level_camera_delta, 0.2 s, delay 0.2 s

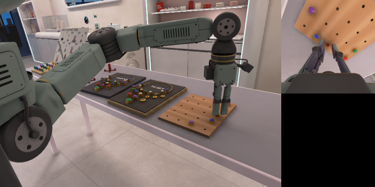R 223 301 529, 0 100 0, 4 0 100, 22. Base. Camera 346, -3 40 91, 100 9 0

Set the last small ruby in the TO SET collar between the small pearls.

R500515500500500500500 B500500500
